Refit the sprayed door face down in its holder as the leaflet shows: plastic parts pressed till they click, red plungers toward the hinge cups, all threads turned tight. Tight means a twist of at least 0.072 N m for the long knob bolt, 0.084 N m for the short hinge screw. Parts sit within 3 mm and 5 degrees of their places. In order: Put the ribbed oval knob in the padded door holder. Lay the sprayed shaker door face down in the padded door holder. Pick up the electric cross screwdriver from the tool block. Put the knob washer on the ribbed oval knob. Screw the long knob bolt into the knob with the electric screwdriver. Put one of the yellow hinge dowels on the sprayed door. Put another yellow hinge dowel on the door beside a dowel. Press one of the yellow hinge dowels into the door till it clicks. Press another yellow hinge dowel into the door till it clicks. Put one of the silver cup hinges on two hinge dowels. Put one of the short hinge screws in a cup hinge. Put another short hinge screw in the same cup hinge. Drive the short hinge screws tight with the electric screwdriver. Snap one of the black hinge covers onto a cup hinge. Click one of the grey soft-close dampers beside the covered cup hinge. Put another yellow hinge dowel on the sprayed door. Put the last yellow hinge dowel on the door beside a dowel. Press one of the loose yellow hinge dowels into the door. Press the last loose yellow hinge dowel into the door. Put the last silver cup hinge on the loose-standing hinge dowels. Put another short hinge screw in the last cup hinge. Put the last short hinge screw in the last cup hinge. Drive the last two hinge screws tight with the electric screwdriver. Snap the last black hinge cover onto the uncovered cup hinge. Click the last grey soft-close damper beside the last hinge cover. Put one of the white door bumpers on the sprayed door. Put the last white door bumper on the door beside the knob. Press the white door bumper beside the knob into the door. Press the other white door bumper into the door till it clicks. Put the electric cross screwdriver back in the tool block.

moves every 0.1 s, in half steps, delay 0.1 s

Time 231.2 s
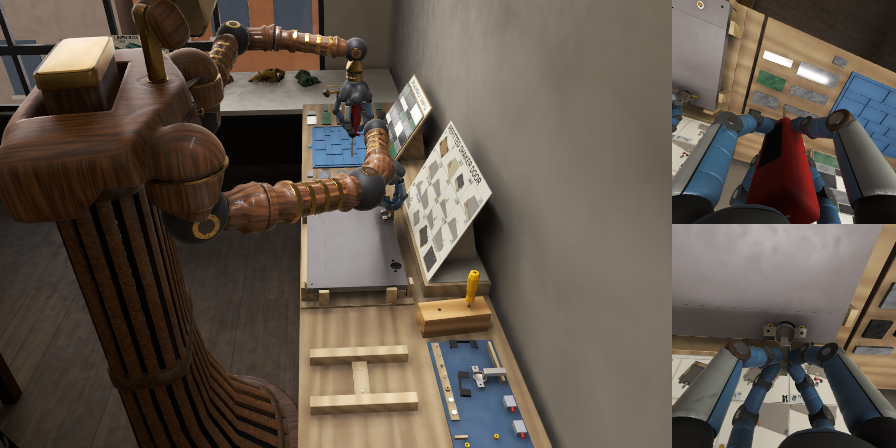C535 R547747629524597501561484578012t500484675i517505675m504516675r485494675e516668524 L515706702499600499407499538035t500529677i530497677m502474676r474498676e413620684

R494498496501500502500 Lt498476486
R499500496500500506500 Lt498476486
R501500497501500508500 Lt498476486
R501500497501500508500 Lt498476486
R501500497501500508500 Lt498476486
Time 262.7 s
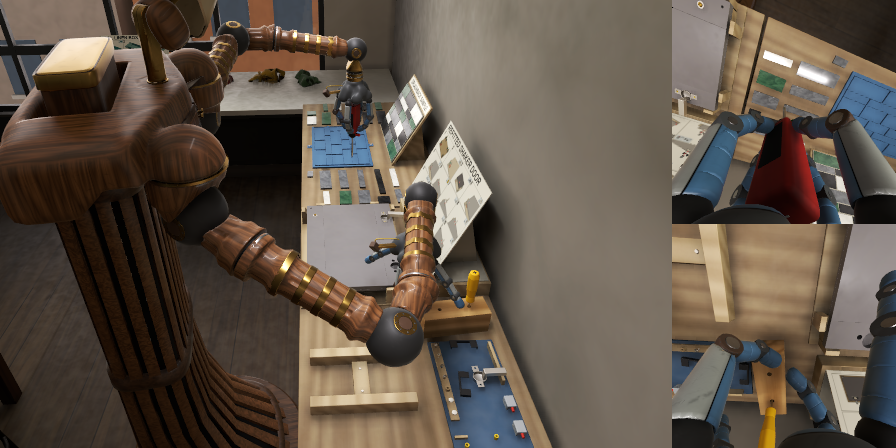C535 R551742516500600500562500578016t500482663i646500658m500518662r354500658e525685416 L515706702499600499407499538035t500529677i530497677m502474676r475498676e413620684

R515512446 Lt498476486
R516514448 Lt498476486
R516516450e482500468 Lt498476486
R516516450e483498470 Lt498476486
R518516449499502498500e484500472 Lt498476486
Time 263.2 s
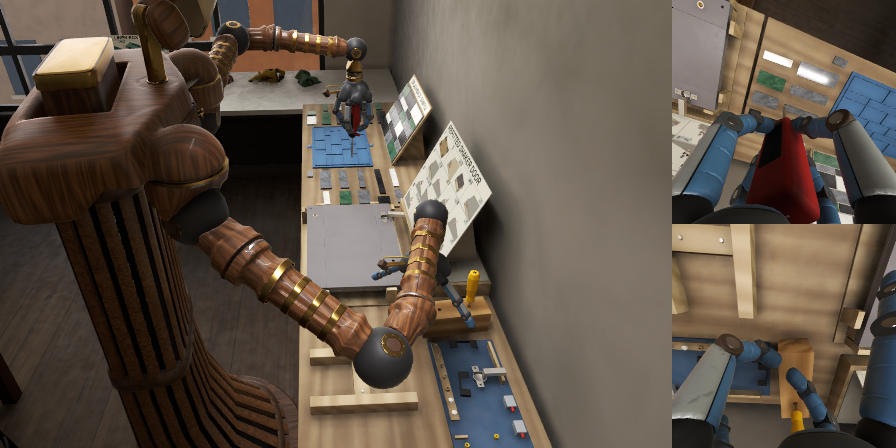C535 R556746503499600500563500578017t500482663i646500657m500518662r354500657e519686405 L515706702499600499407499538035t500529677i530497677m502474676r475498676e413620684

R519518451e483502474 Lt498476486
R519516451e483502474 Lt498476486
R516516450e483500476 Lt498476486
R516518450 Lt498476486
R518518449 Lt498476486
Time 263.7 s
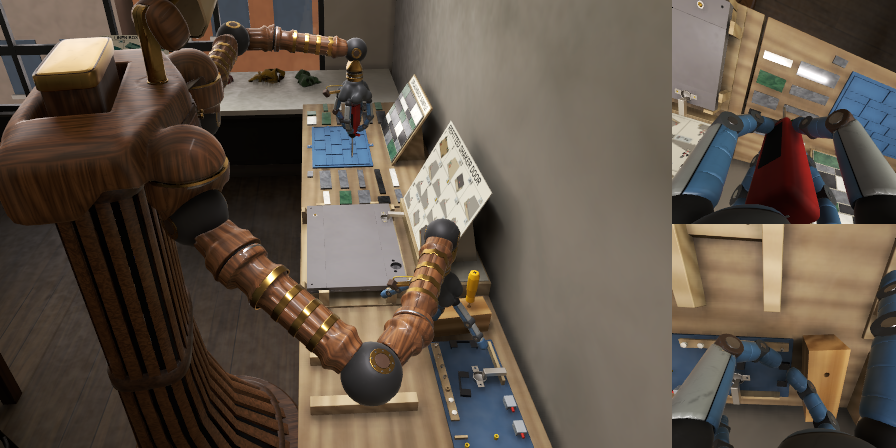C535 R561751489500600500563500578017t500482663i646500657m500518662r354500657e514686396 L515706702499600499407499538035t500529677i530497677m502474676r475498676e413620684

R519516451 Lt498476486
R518516454 Lt498476486
R515516457 Lt498476486
R511516464 Lt498476486
R509518471 Lt498476486
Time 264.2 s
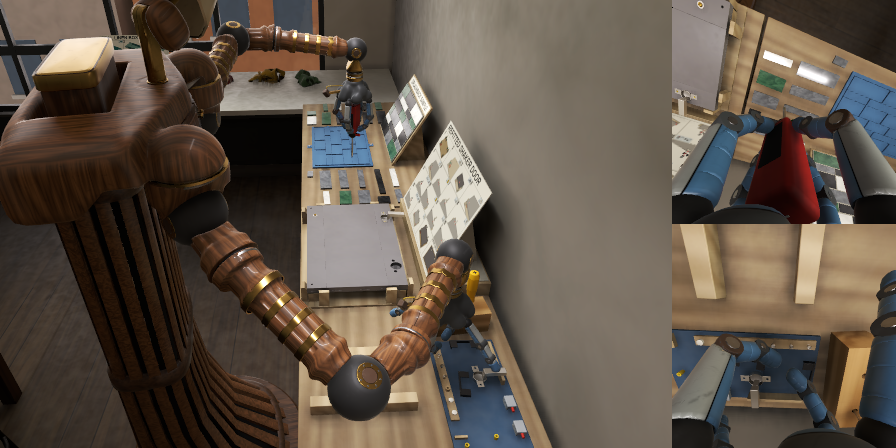C535 R567756477500600500563500578017t500482663i646500657m500518662r354500657e508687390 L515706702499600499407499538035t500529677i530497677m502474676r475498676e413620684

R506520481 Lt498476486
R501520491e501502502 Lt498476486
R499516496 Lt498476486
R499512498 Lt498476486
Lt498476486
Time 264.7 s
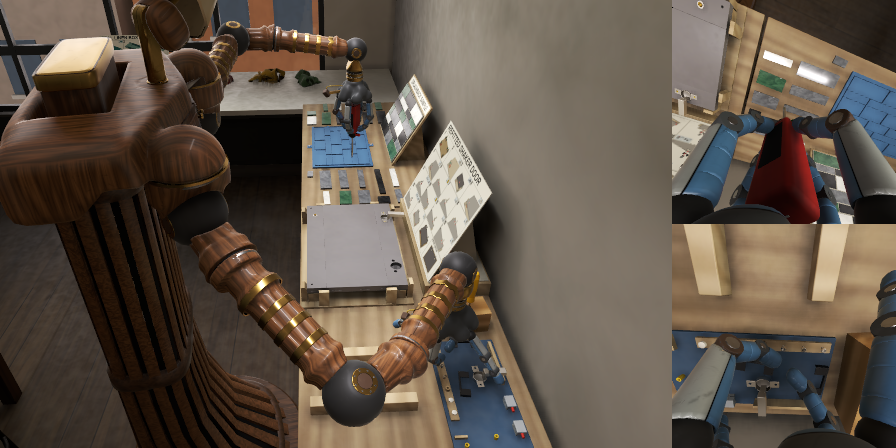C535 R568761473500600500563500578017t500482663i646500657m500518662r354500657e506688389 L515706702499600499407499538035t500529677i530497677m502474676r475498676e413620684

R497502497 Lt498476486
Lt498476486
Lt498476486
Lt498476486
Lt498476486m501534478
Lt498476486
Lt498476486r536499476
Lt498476486
Lt498476486
Lt498476486
Lt498476486
Lt498476486
Lt498476486
Lt498476486
R498500501 Lt498476486
Lt498476486
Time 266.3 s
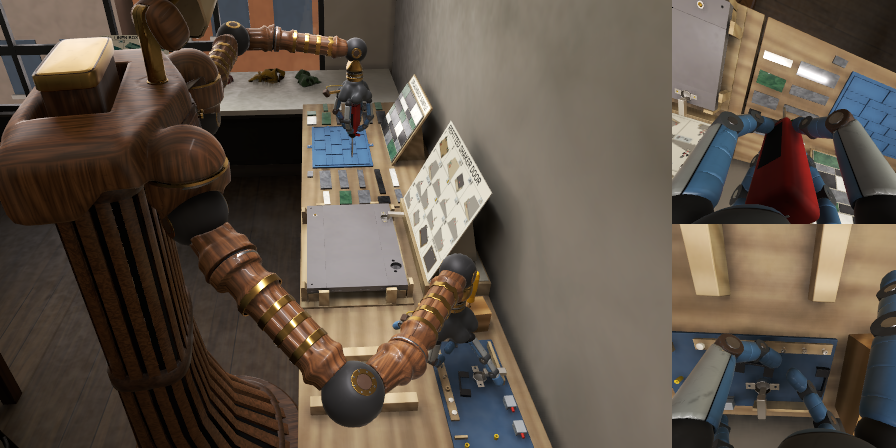C535 R568762473500600500563500577017t500482663i646500657m500518662r354500657e506689389 L515706702499600499407499538035t500529677i530497677m502474676r475498676e413620684

Lt498476486
Lt498476486
Lt498476486
R499508496 Lt498476486
R496524495 Lt498476486
R495532493 Lt498476486
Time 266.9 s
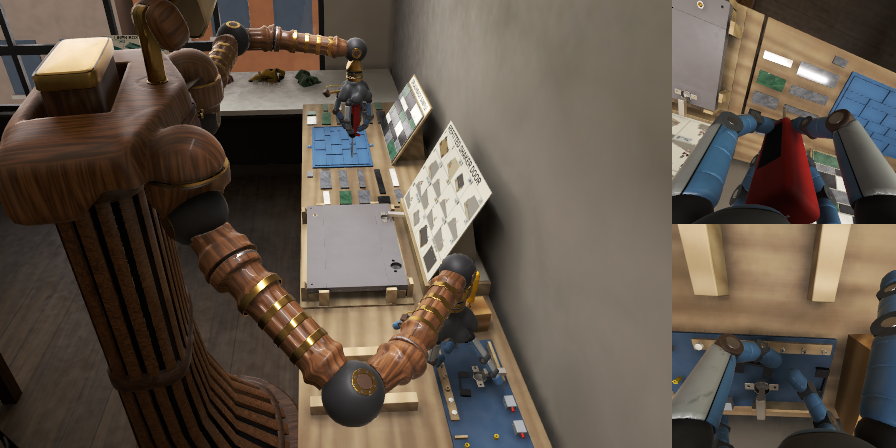C535 R568763473500600500563500578017t500482663i646500657m500518662r354500657e506689389 L515706702499600499407499538035t500529677i530497677m502474676r475498676e413620684

R496526495 Lt498476486
R497520497 Lt498476486
R497516499 Lt498476486
R499512498 Lt498476486
Lt498476486
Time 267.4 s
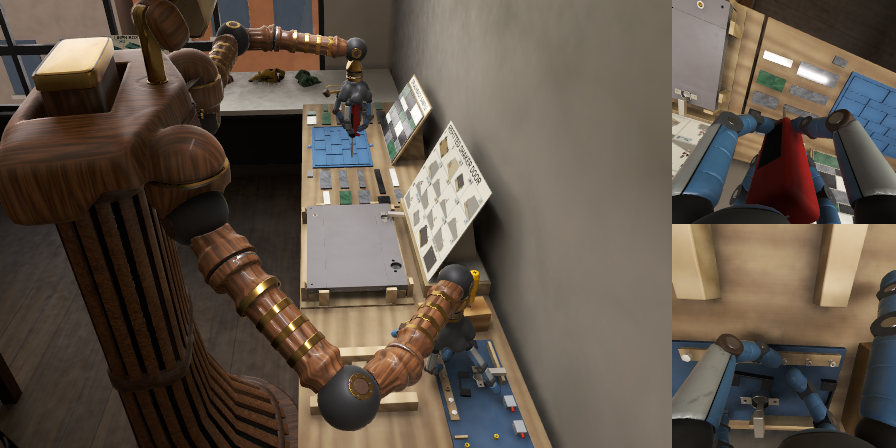C535 R568770473500600500563500577017t500482663i646500657m500518662r354500657e504693390 L515706702499600499407499538035t500529677i530497677m502474676r475498676e413620684

Lt498476486
Rt500503500m500498500 Lt498476486
Rt500505500m500496500 Lt498476486
Rt500505500m500495500 Lt498476486
Rt500505500m500495500 Lt498476486
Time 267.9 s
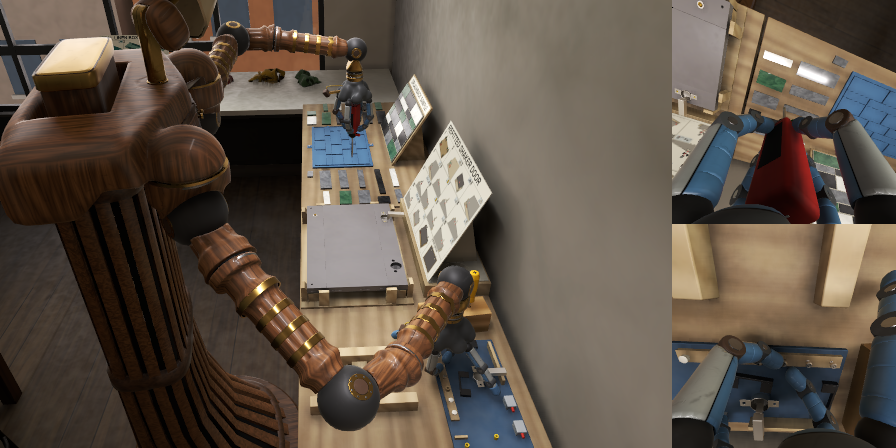C535 R568771473500600500563500577010t500486663i646500657m500516663r354500657e504693390 L515706702499600499407499538035t500529677i530497677m502474676r475498676e413620684

Rt500505500m500495500 Lt498476486
Rt500505500m500495500 Lt498476486
Rt500502500m500498500 Lt498476486
Rt500500499i498500502m500498498r502500502 Lt498476486
Ri496500504r504500504 Lt498476486
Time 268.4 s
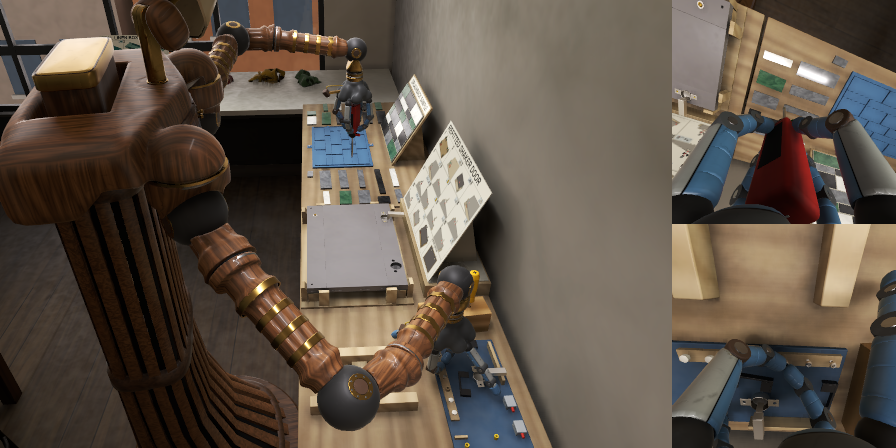C535 R568770473500600500563500577002t500490664i646500657m500512664r354500657e504693390 L515706702499600499407499538035t500529677i530497677m502474676r475498676e413620684

Rr505500504 Lt498476486
Ri498500502 Lt498476486
Lt498476486
Rm500499499r501500501 Lt498476486
Lt498476486
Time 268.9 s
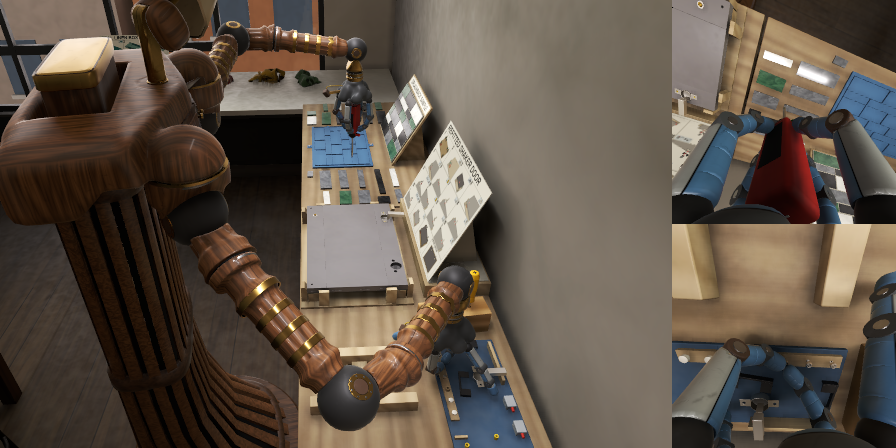C535 R568771473500600500563500577002t500490663i643500661m500512663r359500662e504693390 L515706702499600499407499538035t500529677i530497677m502474676r475498676e413620684

Rm500499500 Lt498476486
Rt500499500m500501500r500500499 Lt498476486
Rt500498500r500500499 Lt498476486r536500475
Rt500497500m500503500r499500499 Lt498476486
Rt500494500i501500499m500505500r497500498 Lt498476486
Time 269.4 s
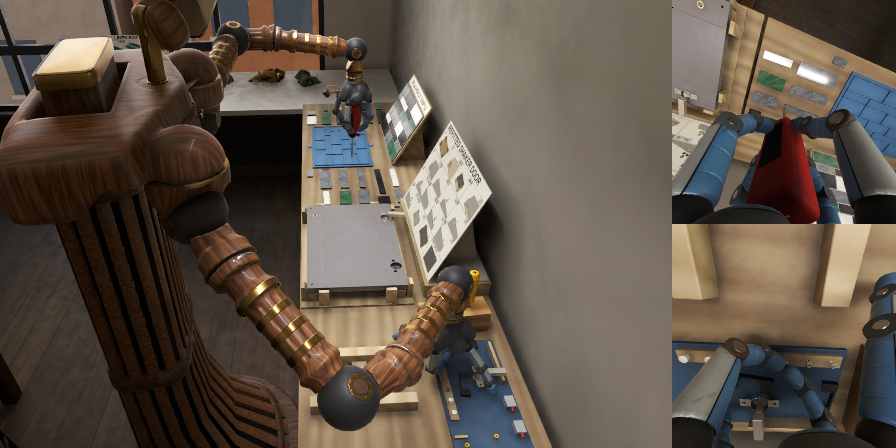C535 R568771473500600500563500577005t500488663i643500661m500512663r360500662e504693390 L515706702499600499407499538035t500529677i530497677m502474676r475498676e413620684

Ri502500498m500504500r496500497 Lt498476486
Rt500497500i503500497r496500497 Lt498476486
Ri504500496 Lt498476486
Ri505500496 Lt498476486
R497498497r499500499 Lt498476486
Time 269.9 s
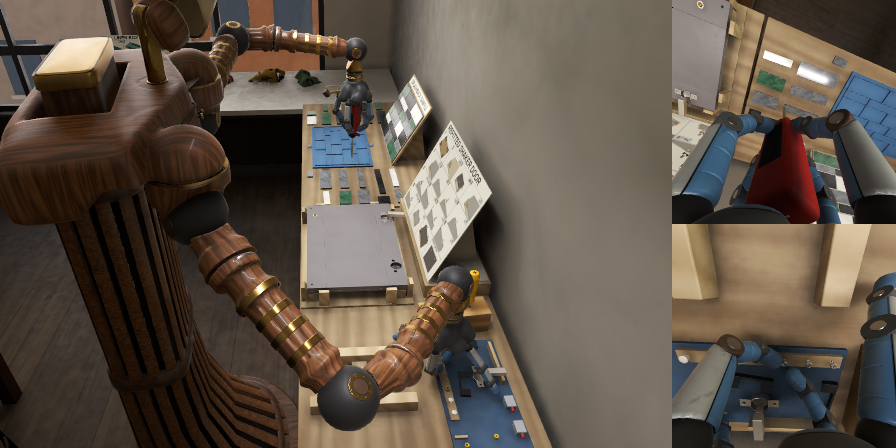C535 R568771473500600500563500577014t500483663i642500661m500517663r355500658e504693390 L515706702499600499407499538035t500529677i530497677m502474676r475498676e413620684

Lt498476486
Ri501500499 Lt498476486
R499498498t500503500m500497500 Lt498476486
Rt500505500m500495500 Lt498476486
Rt500505500m500495500 Lt498476486
Rt500505500m500495500 Lt498476486
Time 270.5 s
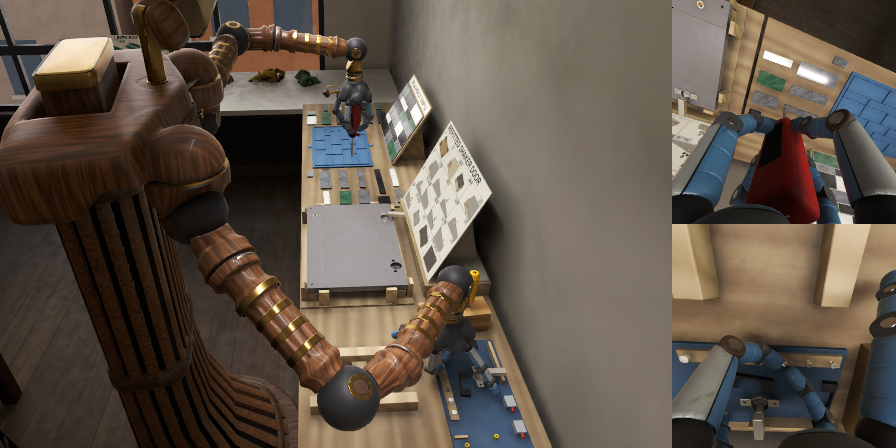C535 R568770473500600500563500577009t500486663i646500658m500514663r354500657e504693390 L515706702499600499407499538035t500529677i530497677m502474676r475498676e413620684

Rt500505500m500495500 Lt498476486
Rt500505500m500495500 Lt498476486
Rt500501499i499500501m500498498r501500501 Lt498476486
Ri497500503r503500503 Lt498476486
Rr505500504 Lt498476486
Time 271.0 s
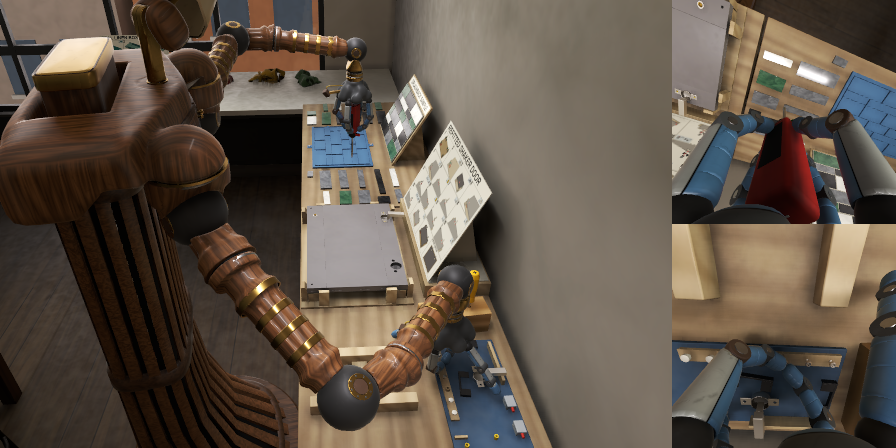C535 R568770473500600500563500577001t500490664i646500658m500511665r354500657e504693390 L515706702499600499407499538035t500529677i530497677m502474676r475498676e413620684

Rr505500504 Lt498476486
Lt498476486
Lt498476486
Lt498476486
R499496498i499500501r501500501 Lt498476486
